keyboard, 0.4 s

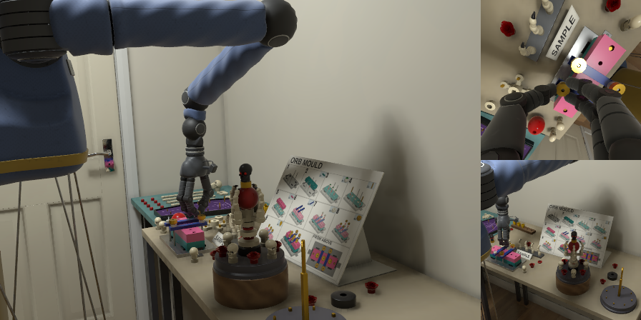R -161 402 1612, -3 100 -2, -65 -3 -76, 13, tips 0 -18 176, 15 18 177, -15 17 178. Base. Camera 505, -1 15 99, 100 5 0

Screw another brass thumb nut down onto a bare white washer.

> d1 s2 k1 e42 x12
